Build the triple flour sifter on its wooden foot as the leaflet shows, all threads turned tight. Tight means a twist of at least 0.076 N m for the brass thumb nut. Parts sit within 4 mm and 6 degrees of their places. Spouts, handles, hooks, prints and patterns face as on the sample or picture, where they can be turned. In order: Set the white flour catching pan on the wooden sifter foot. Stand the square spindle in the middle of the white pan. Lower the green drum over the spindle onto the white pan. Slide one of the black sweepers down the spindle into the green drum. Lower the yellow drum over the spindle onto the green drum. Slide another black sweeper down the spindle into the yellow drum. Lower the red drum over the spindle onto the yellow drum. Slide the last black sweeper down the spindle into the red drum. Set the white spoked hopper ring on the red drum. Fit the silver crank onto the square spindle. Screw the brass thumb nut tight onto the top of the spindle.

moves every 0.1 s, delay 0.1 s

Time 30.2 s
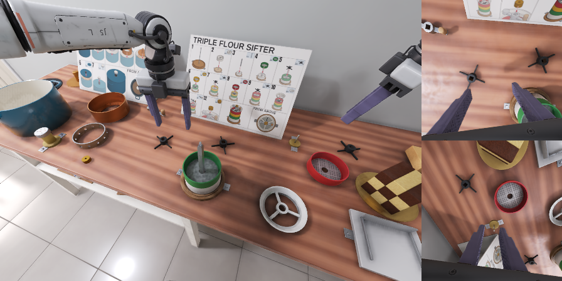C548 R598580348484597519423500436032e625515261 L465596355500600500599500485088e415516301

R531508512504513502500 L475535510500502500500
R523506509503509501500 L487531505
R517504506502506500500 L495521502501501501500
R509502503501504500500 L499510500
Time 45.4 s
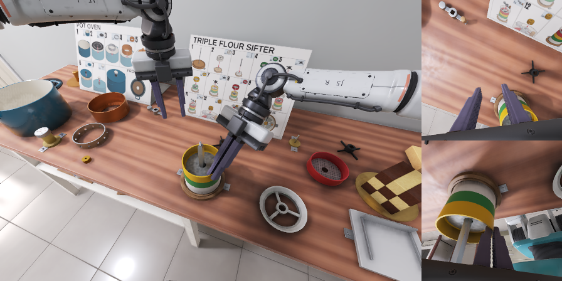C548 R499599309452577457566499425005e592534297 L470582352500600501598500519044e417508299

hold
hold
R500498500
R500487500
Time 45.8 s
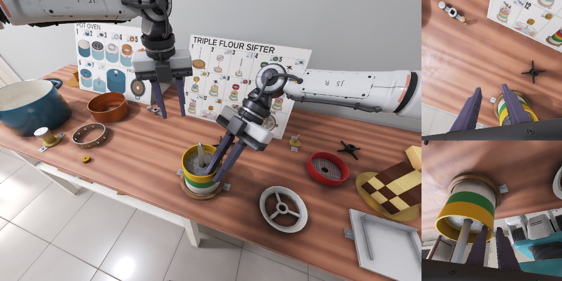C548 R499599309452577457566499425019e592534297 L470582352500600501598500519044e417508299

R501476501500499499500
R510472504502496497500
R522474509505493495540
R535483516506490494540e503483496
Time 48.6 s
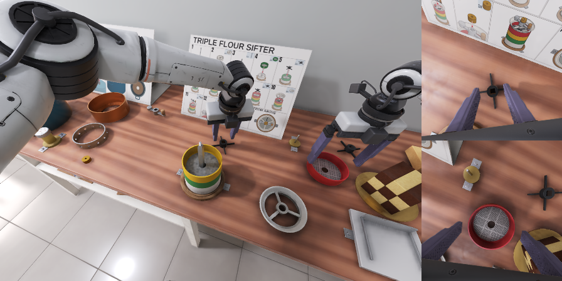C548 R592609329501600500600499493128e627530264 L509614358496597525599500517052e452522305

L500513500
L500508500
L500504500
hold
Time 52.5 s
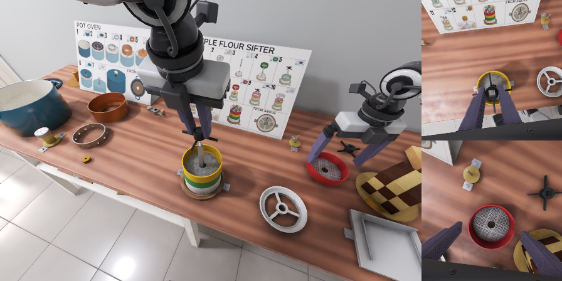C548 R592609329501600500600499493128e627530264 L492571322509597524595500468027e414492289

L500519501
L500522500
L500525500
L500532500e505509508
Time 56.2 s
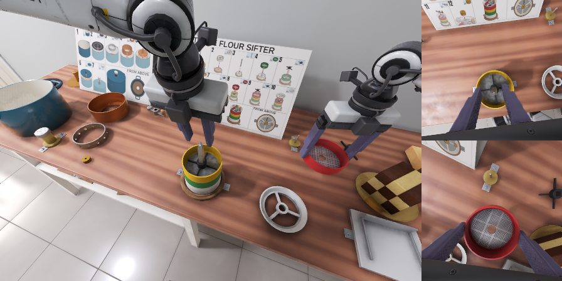C548 R579599328500600500600500493111e624526267 L491575323508597523595500467044e415494291

R453473497 L489460519e494492491
R453475497 L485477526e494498496
R452475496 L481495531
R452476496 L475512534
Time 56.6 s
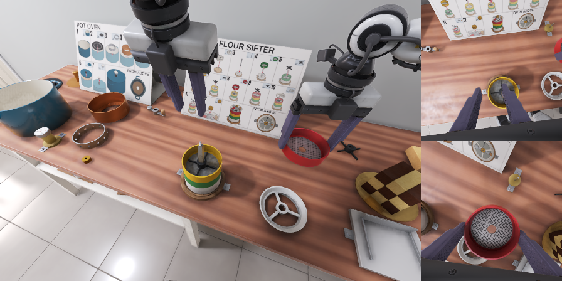C548 R558587326501600500600499493111e616520276 L486561332508597523594500467044e412492287

R452475497e471481520 L469521534
R452475497e468480519 L463524531
R452475497e466482518 L460524526
R452475497e465483516 L457523521
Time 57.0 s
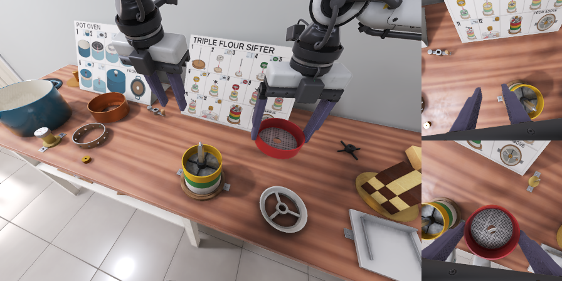C548 R537576324501600500600499493111e603511285 L471569346508597523594500467044e405499289

R452475497 L456523518
R451477496 L457522514
R451478496 L461520511
R450481496 L471514508e486509493
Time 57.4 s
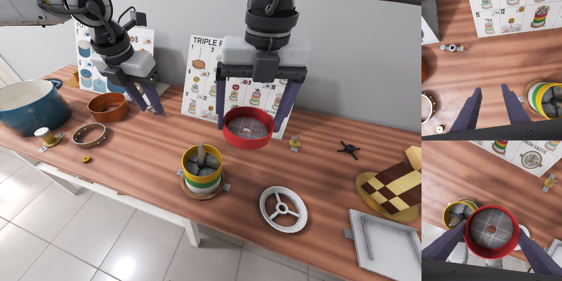C548 R516566323501600500600499493111e587505292 L453579353508597523594500467044e394507286

R450487496 L481508505e492503495
R455498497 L491504502
R463508498
R478515499
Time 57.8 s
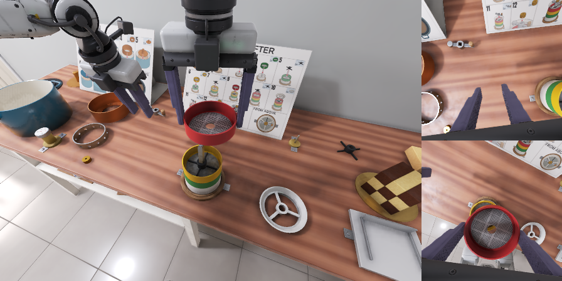C548 R496562321501600500600499493111e568501295 L446583354508597523594500467044e390510284

R491516500
R498510500
hold
R501500500
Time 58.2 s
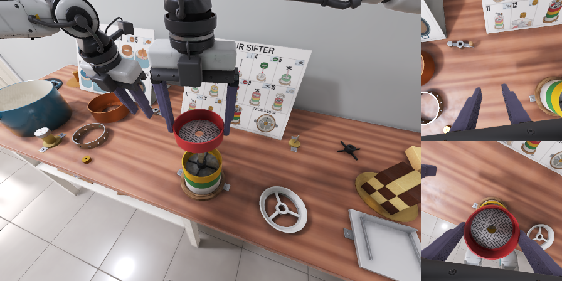C548 R491568320500600500600500493111e562504297 L446583354508597523595500467044e389510284

hold
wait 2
R500507500
R500515500e502502500
R500519499e501504501
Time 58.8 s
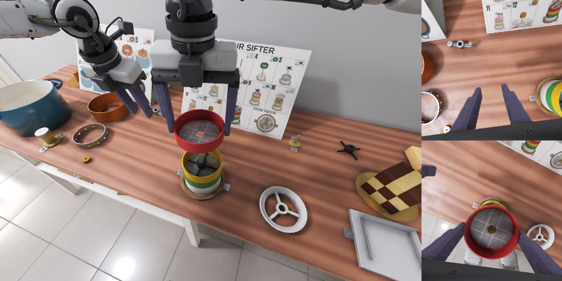C548 R492569321500600500600500493111e563504297 L446583354508597523595500467044e389510284

R500518499
R500518500501500500500
R500520501
R500526500
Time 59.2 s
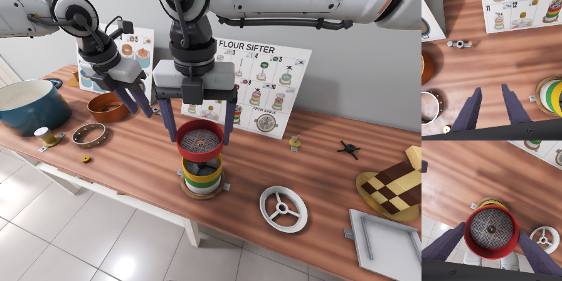C548 R492576320500600500600500493111e563506298 L446582354508597523595500467044e389510284

R500530500
R500526500
R500519500
R500514499
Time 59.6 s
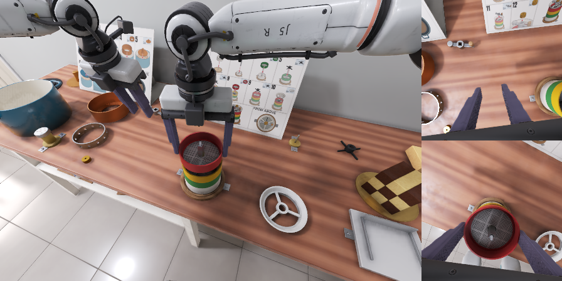C548 R492588320500600501600500493111e563512300 L446582354508597523595500467044e389510284

R500510500
R500505500
hold
hold
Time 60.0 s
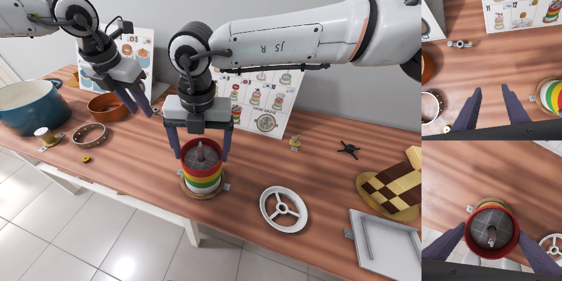C548 R492592320500600501600500493111e563514301 L446582354508597523595500467044e389510284

R500500500500500500516
hold
hold
hold
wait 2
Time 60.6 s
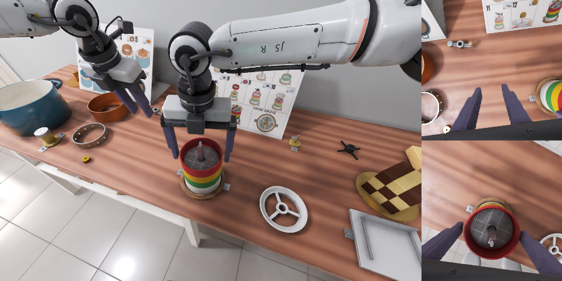C548 R492592320500600501600500493127e563514301 L446582354508597523595500467044e389510284

R500493500
R500481500
R504470502500501500500
R511464505500502500500
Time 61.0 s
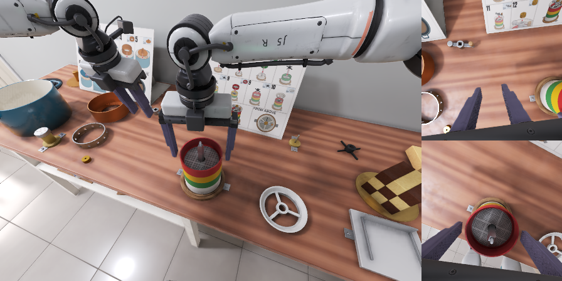C548 R492589320500600501600500493127e564512300 L446582354508597523595500467044e389510284

R523468510500503500500e517484492
R537478516500503500500
R545489519499503500460
R549499520499503500460
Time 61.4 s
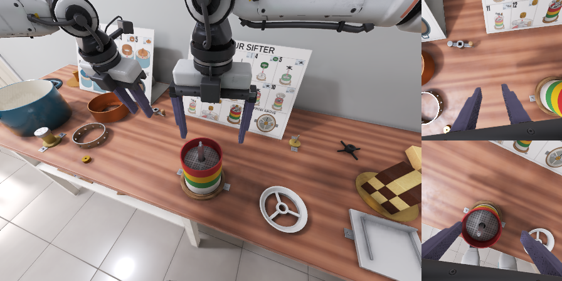C548 R501576325500600501599500490127e572507297 L446582354508597523595500467044e390510284

R550506521500503499460
R549510521500503499500
R548511520500503499500e528507491
R549512519500503499460e527507490
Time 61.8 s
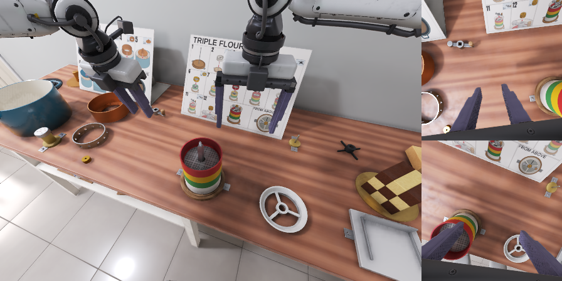C548 R522577334500600500599500485110e586510294 L446582354508597523595500467044e389510284

R549513517500504500463e527509489
R550513516500504500500
R550512515501503499500
R551513513500503499500
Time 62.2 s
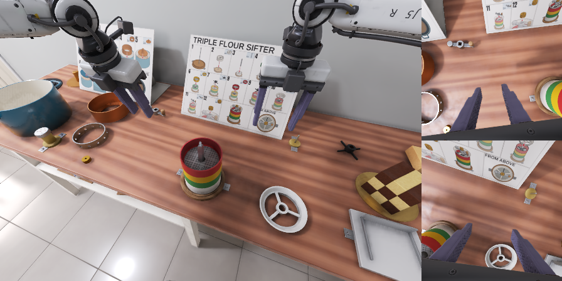C548 R544583342500600500598500480075e598514290 L446583354508597523595500467044e389510284

R551513512500503500500
R551513510500503500500
R552512508500503499500e517508488
R552512507500504499500e516506487
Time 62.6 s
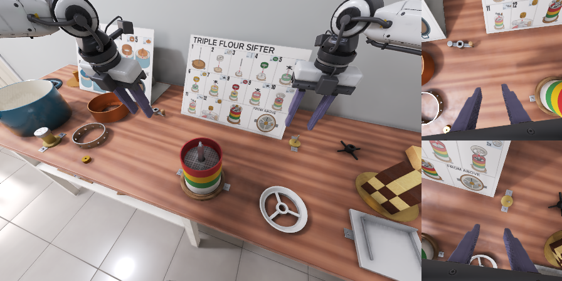C548 R566588347500600500597500476052e608519285 L446582354508597523595500467044e389510284

R552512506501504500500e516508487
R552513504501503500500e514507488
R552513503500503499500 L500500500
R552512503500503499500
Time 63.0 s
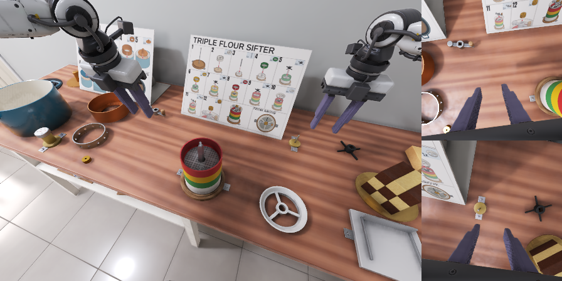C548 R589594350499600500596501471052e614523279 L446583354508597523595500467044e389510284

R552515502500503500500
R551517502500504500500
R547520502500504499500
R541523502501503499500
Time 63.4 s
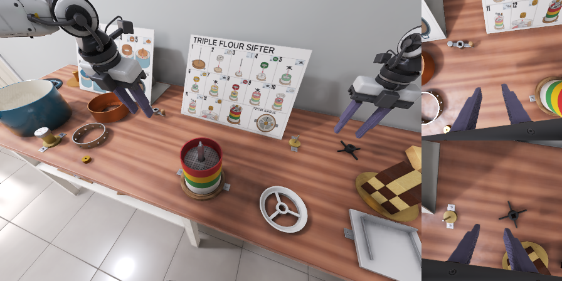C548 R612600351499600499594501466052e618527277 L446582354508597523595500467044e389510284

R530523502501502499500
R517520501
R506513501500501499500
hold
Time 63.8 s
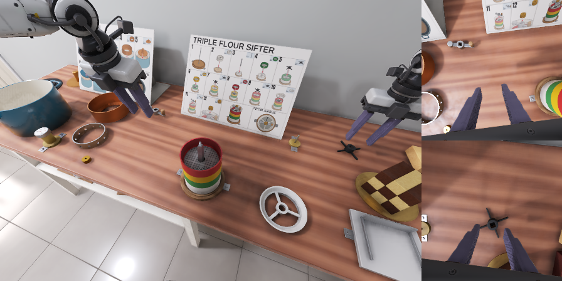C548 R625610352500600500593500463052e617532278 L446582354508597523595500467044e389510284

R500501501
hold
hold
R500508500
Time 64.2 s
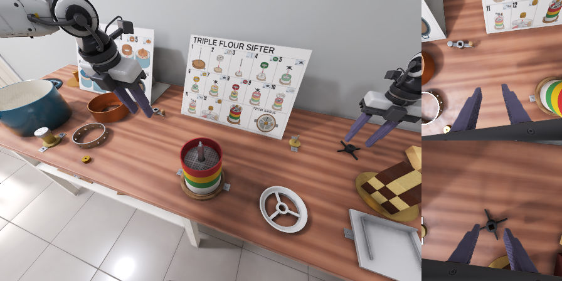C548 R625611352500600500593500462052e617533278 L446582354508597523595500467044e389510284

R500515500
R500518500
R500517501
R500513500
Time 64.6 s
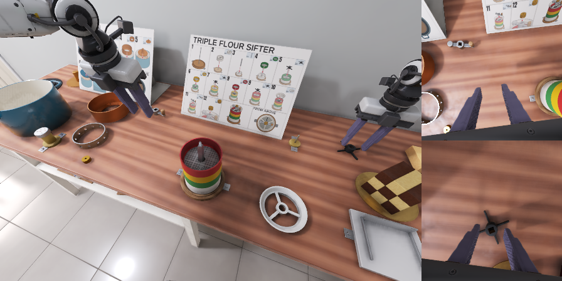C548 R625617352500600500593500462052e617535279 L446582354508597523595500467044e389510284

R500508500
hold
hold
R500500500500500500470
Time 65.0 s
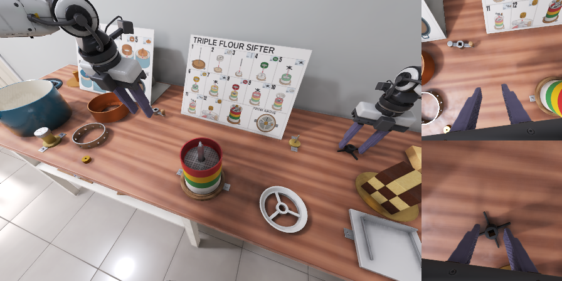C548 R625620352500600500593500462052e616537279 L446582354508597523595500467044e389510284

hold
hold
hold
hold
hold
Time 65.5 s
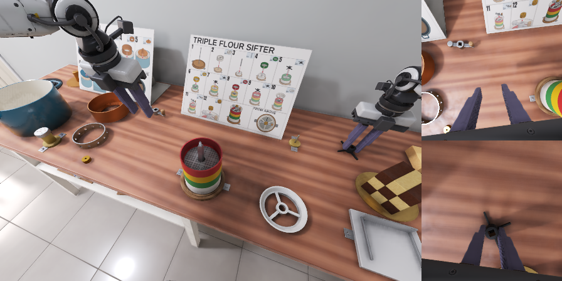C548 R625620352500600500593500462027e616537279 L446582354508597523595500467044e389510284

hold
R500500500500500500495
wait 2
R498488500
R495475499500501500500
R483466496500503500500
R470465493500504500500e507478489
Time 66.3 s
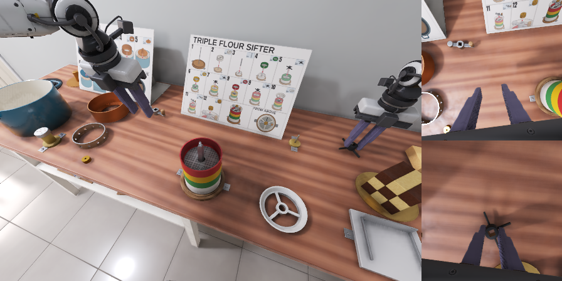C548 R624615352500600500592500462027e617535278 L446582354508597523595500467044e389510284

R460468491500504501500
R456473489499505501500
R453477489499505501500
R452479490499504501500
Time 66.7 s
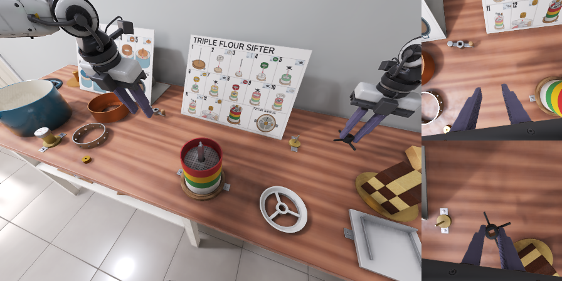C548 R609602348501600500590500456027e620527274 L446582354508597523595500467044e389510284

R451480489499504501500
R451481489500505500500
R451482489500505500500e491486507
R451481489500505501500
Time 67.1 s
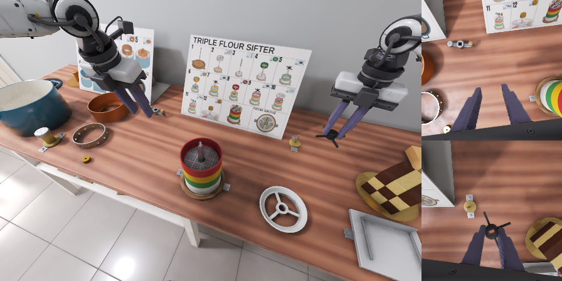C548 R588593343501600500586500449027e618523275 L446582354508597523595500467044e389510284

R452481489499505501500
R452481489499504501500
R451481490500504500500
R451481489500505500500e479483513
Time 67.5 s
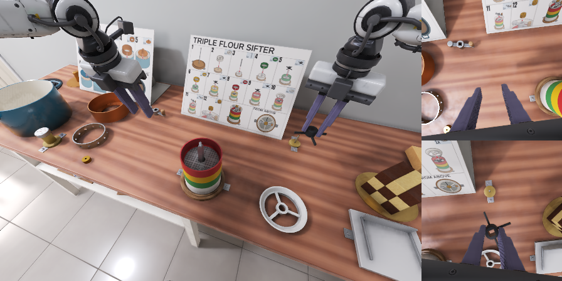C548 R567585338500600500583500444027e613517279 L446583354508597523595500467044e389510284

R451481489500505501500
R452481489500504501500
R452481489499504501500
R451481489499505500500
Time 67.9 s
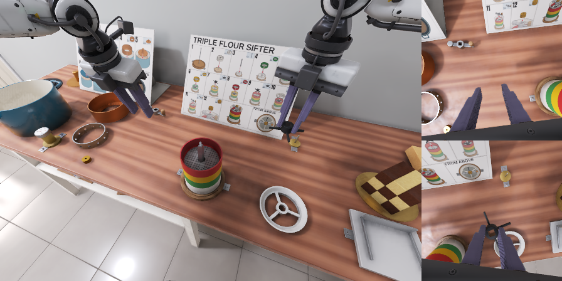C548 R545576333501600500578500438027e603510285 L446582354508597523595500467044e389510284

R451481490500505500500e467483512
R451482490500504500500e465483510
R451483489500504501500e465486509
R450485489500504501500e463488507
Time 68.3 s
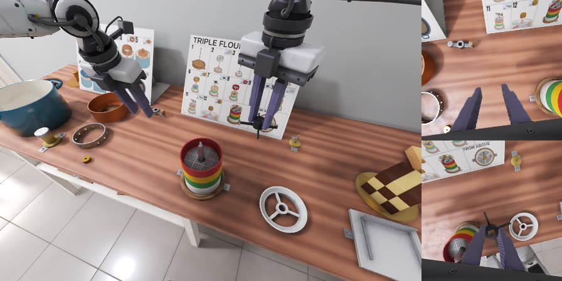C548 R524568328501600499574499433027e588503290 L446582355508597523595500467044e389510284

R450489489500505501500
R450494489500505501500
R455504490500504500500
R463513492501503500500
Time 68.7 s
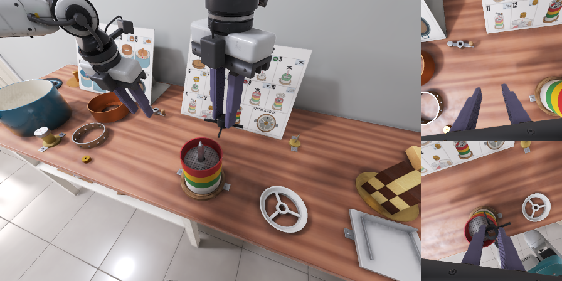C548 R502563323501600499569499427027e571499293 L446582354508597523595500467044e390510284

R478517495501503501500
R491516498500502501500
R498510500
hold
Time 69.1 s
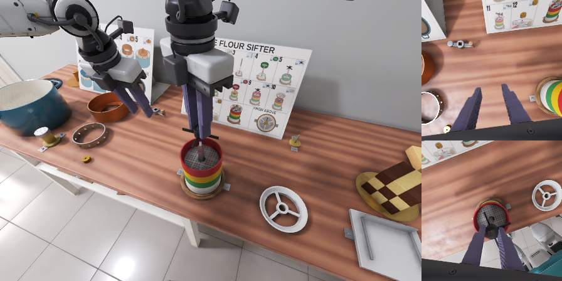C548 R492569320500600500566500425027e562501295 L446582354508597523595500467044e389510284

hold
R501500500
hold
hold
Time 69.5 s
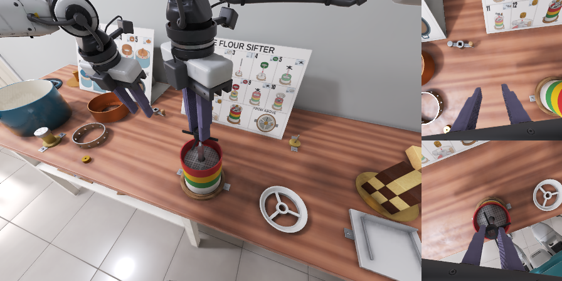C548 R492570320500600500566499425027e562501295 L446582354508597523595500467044e389510284

R500507500
R500514500
R500519500499500501500
R500520500e502506503
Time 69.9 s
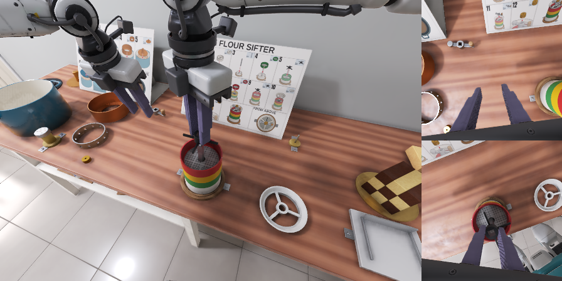C548 R492574320500600499566499425027e562502296 L446582354508597523595500467044e389510284

R500523500
R500525500
R500527500
R500527500
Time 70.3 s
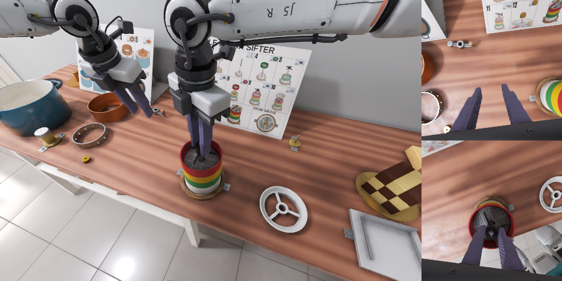C548 R492584321500600499566499425027e563506298 L446582354508597523595500467044e389510284

R500521500
R500513500
R500506500
hold
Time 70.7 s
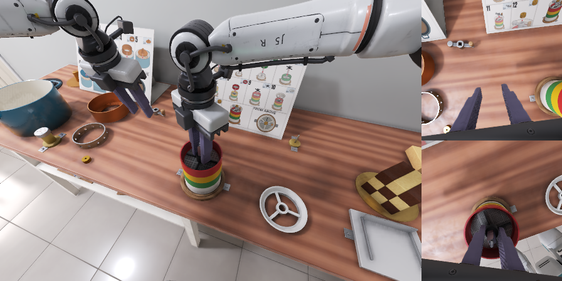C548 R492592320500600499566499425027e563510299 L446582354508597523595500467044e389510284

hold
R500500500500500500517
hold
hold
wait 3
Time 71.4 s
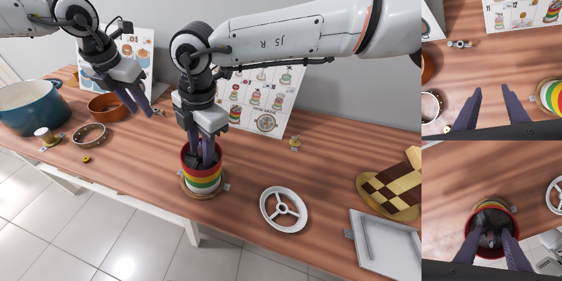C548 R492592320500600499566499425044e563510300 L446582354508597523595500467044e389510284

R500493500 L499503507500498499508
R500480500500501500500 L497508519502494499500
R501466501500503500540 L494514532504491499500
R504455501500507500540 L492518543505487499500
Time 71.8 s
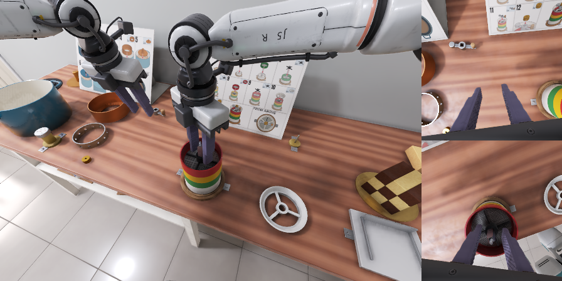C548 R492588320499600499565500424044e563509299 L445584358508597525596500471044e391511285

R511453501500509500540e508476488 L490521550506485499500e521510519
R520460501500509499540 L490521552507485499500
R530477503500509499540 L490520552507485500500
R538499504500509500522 L489521552507485500500
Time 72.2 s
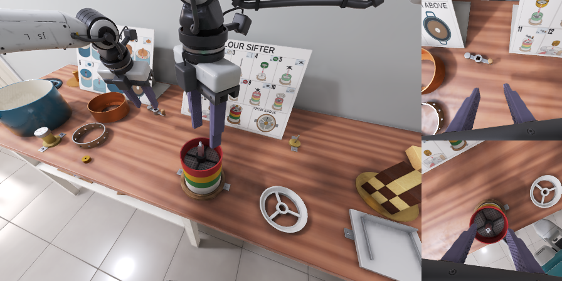C548 R496570321500600499556500417075e567500294 L441592378503594533600500491052e399516294

R543517503500510500500 L490522550507485500500
R545528500500510500500 L491523546507486501500
R544532495500510500500e539510491 L493521536506488501500
R543532490499510500500e537509488 L495517522505491501500
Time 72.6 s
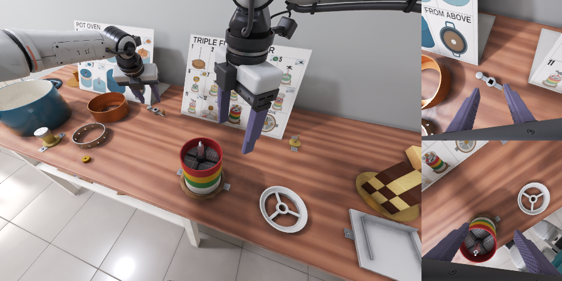C548 R514574322499600500543500410097e583502291 L436602399495591541599500513052e413526303

R540532484500510499500 L497511511
R538532478500510499500
R536532474500511500500 L500501501501499500500
R534533473500511500500
